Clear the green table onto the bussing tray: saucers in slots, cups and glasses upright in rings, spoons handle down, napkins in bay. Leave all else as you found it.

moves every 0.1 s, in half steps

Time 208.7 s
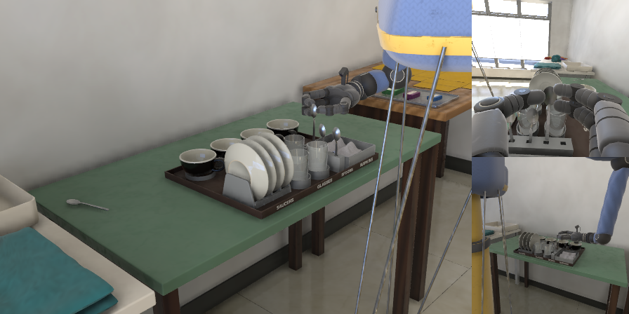C521 R551610616427505432432501573013t500480659i515514660m485516660e629491664

R490498507
R490500509
R493500504
hold
hold
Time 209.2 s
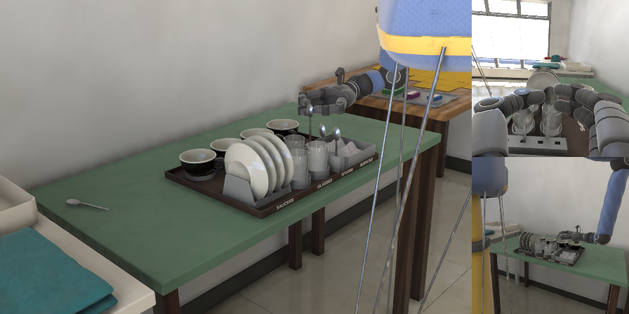C521 R548610619427505432432501573013t500480659i515514660m485516660e628492664

R501496497
R503496497
R508496493
R514498490
R515500487
R510504486
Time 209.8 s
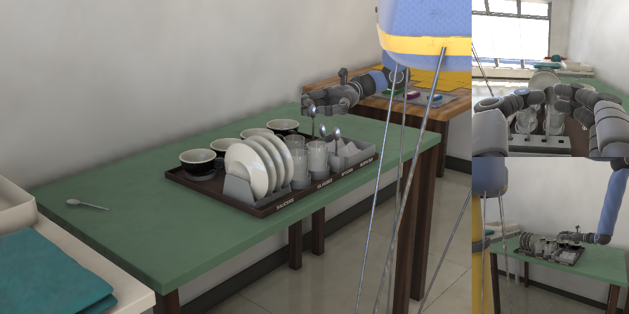C521 R551611617427505432432501573013t500480659i515514660m485516660e629492664

hold
hold
hold
R501498496t500504497i500499500m500495497
R501500496
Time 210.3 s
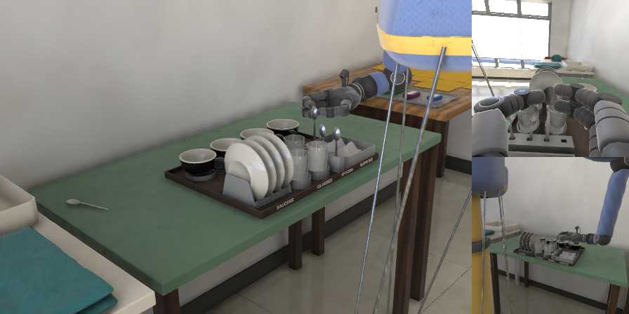C521 R551612616427505432432501573013t500480659i515514660m485516660e629493664

R501502496
R499502496
R499504496
R499506496
R499506496
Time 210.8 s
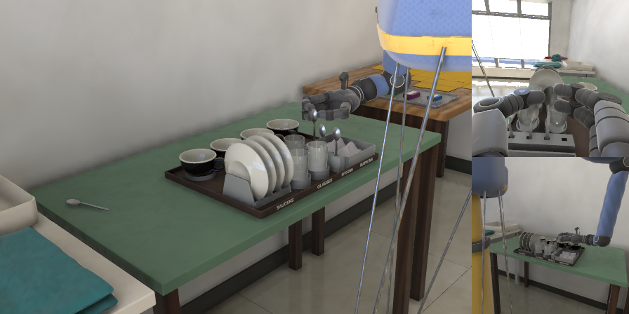C521 R551614616427505432432501573013t500480659i515514660m485516660e628495664

R501506496
R501506497
R501508497
R501508497
R501508497
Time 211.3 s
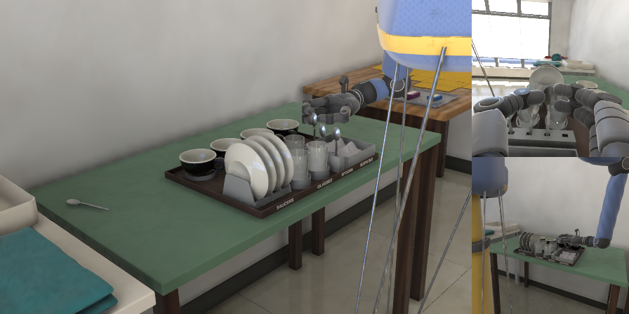C521 R551616616427505432432501573013t500480659i515514660m485516660e627498663

R501506497
R501506496e502518493
R499508498e506518492
R501508497e506520492
R501508497e504520492
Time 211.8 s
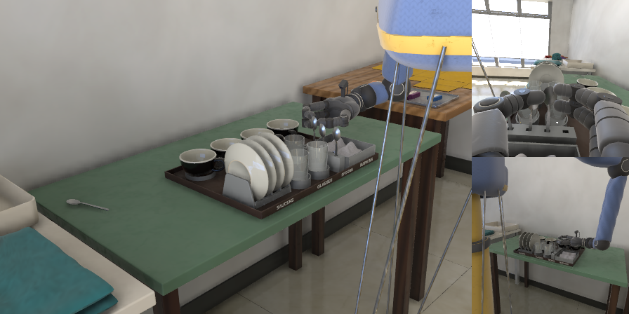C521 R551619616427505432432501573013t500480659i515514660m485516660e628501662

R501508497e506518492
R501508497e506520492
R501508497
R499508496
R501508497
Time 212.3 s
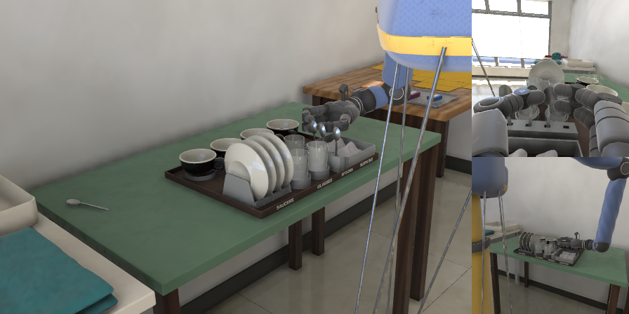C521 R551622616427505432432501573013t500480659i515514660m485516660e629504661

R501506497
R501496496
R501494497
hold
hold
hold
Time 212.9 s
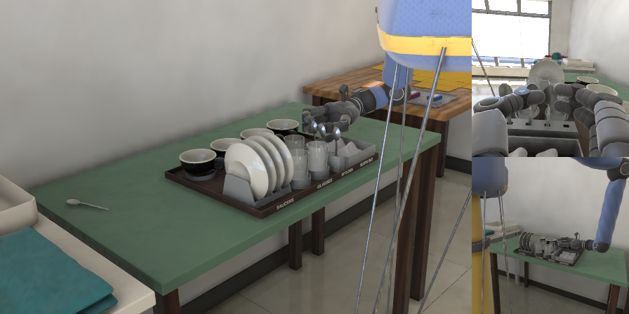C521 R551623616427505432432501573013t500480659i515515660m485516660e629505661

hold
Rm500496498
Rt500502499i500499500m500498499
Rt500499500i500501500m500501500
Rt500498500i500502500m500502500
Rt500496500i500504500m500504500
Rt500494500i500508500m500507500
Rt500494500i500509500m500508500
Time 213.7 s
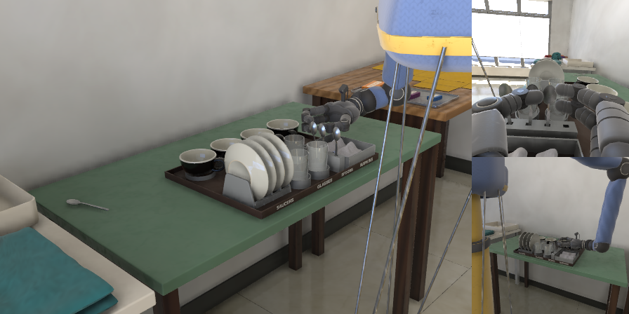C521 R551623616427505432432501573020t500476659i515518660m485520660e629505661

Rt500497500
hold
hold
R501496497
R510496505
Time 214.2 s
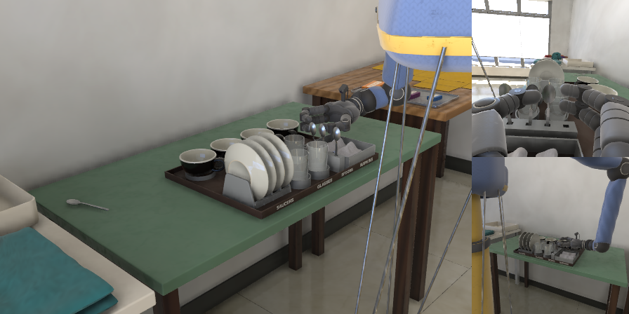C521 R551622617427505432432501573030t500473659i515525660m485526660e629505661

R522494516e520508492
R537482531e537496491
R549466543503500501500e540482494
R548454552515498508500e538460501
R538450555529498514500e531442507
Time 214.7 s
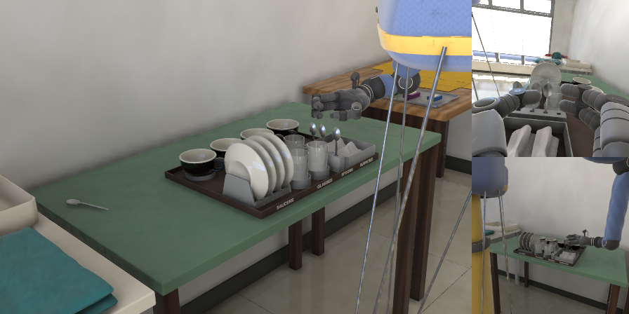C521 R562615628427508432431493572030t500473659i515525660m485526660e637498661

R515454543542496521500
R490464528551492524500
R469476514556490527500
R459484502556488527500
R455488495556486525500
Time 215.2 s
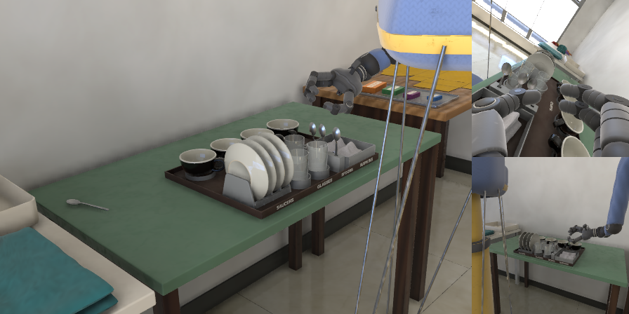C521 R556609634429524434434446551030t500473659i515525660m485526660e638476665

R450490493556484525500
R444494488558480526500
R438496483560478525500
R431498480562476525500
R426500477565472526500
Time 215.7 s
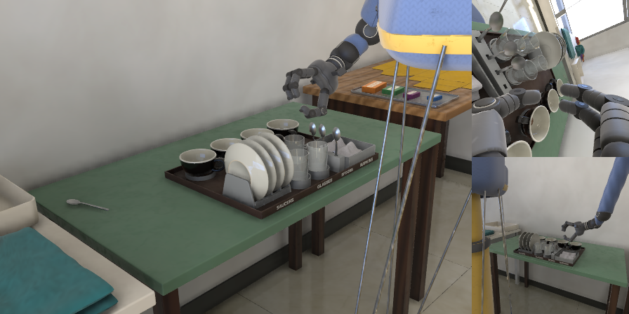C521 R539610630433542439447415500030t500473659i515525660m485526660e638465666

R416504474567466527500
R409506470569462527500
R403508465569456527500
R398508462571452526500
R395512459570448524500
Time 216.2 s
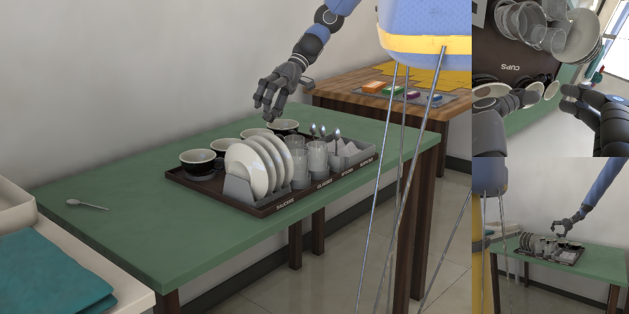C521 R513614622442563448484429432030t500473659i515525660m485526660e634469667

R392514456570444522500
R392514454565440520500
R392516454562438518500
R389516453562436517500
R388518451559434513500
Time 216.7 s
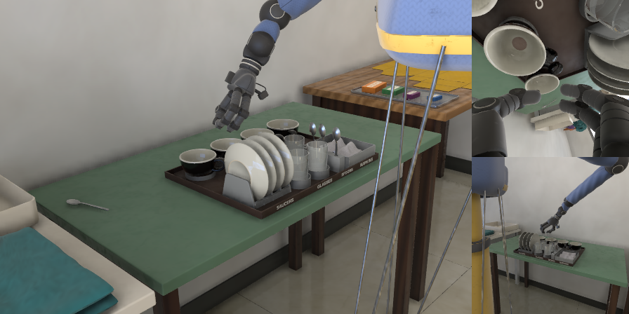C521 R483619610454580461542481411030t500473659i515525660m485526660e617492666

R388518451555434510500e372586485
R388520451552432507500e358572481
R390520450549430504500
R390522450545430503500
R392522450542430500500
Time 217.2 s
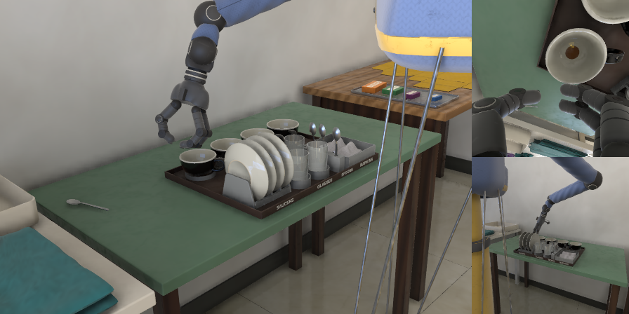C521 R453626598470592476588518457030t500473659i515525660m485526660e579511660

R395522451539430498500
R399522450536432495500
R401524451534432494500
R404522452531434492500
R407522456526438490500
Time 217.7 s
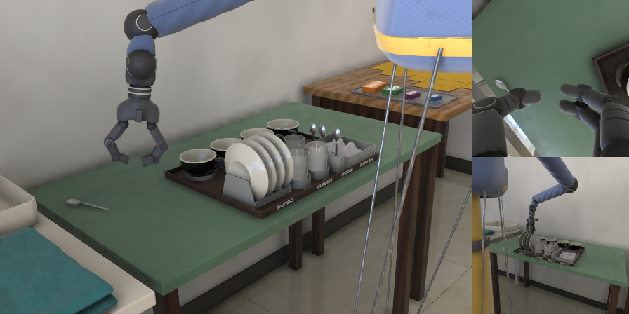C521 R425633587485598491595517525030t500473659i515525660m485526660e535516642

R409522457524440488500
R416524457522442489500e360476399
R420524458517444488500e366470393
R424522463515448489500
R431520467514452490500
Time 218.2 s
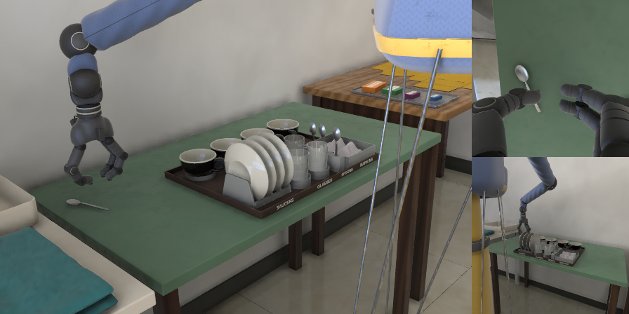C521 R403640577498600503569499572030t500473659i515525660m485526660e499511615

R437520467513456488500
R441520470511460488500
R449522472510466491500
R459520477506472494500
R479512486503484497500
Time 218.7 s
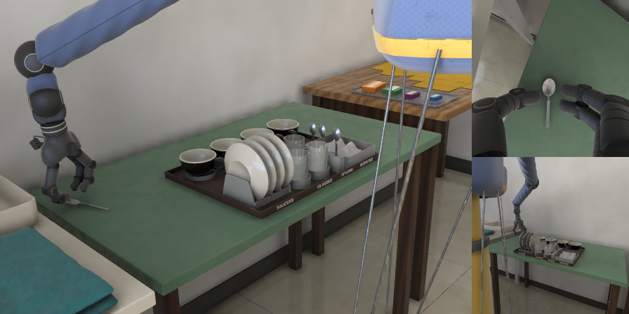C521 R388646570506599511541488590030t500473659i515525660m485526660e479510583

hold
hold
hold
R501498496502500499500
hold
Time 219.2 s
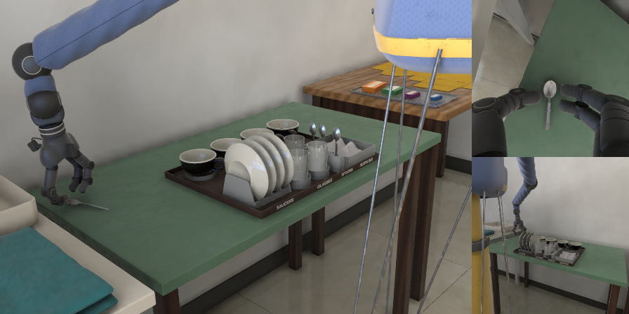C521 R388647570506599512541487590030t500473659i515525660m485526660e478511580

R501498496t500498500i500502500m500502500
R501500502
R499504503503500501500i500502500
R500506500
R501506497
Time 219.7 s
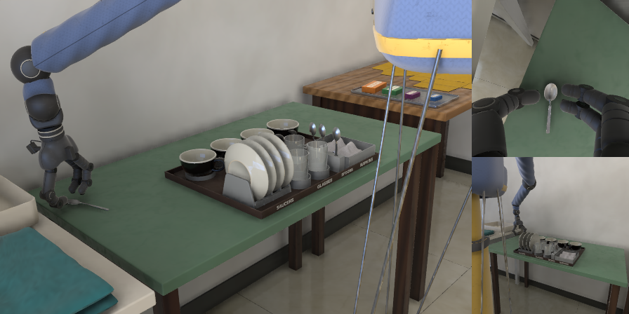C521 R387648571506599513541486590034t500471659i515527660m485528661e477512578

R501508497
R503508497
R503508497
R504508499
R503508497
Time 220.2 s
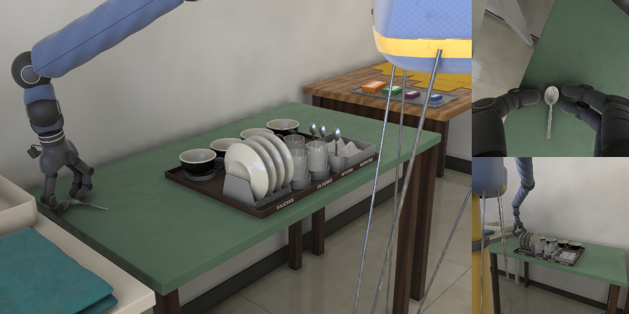C521 R387652571506599513541486590034t500471659i515527660m485528661e477513575

R503508497
R503496497
hold
Rt500499501
hold
hold
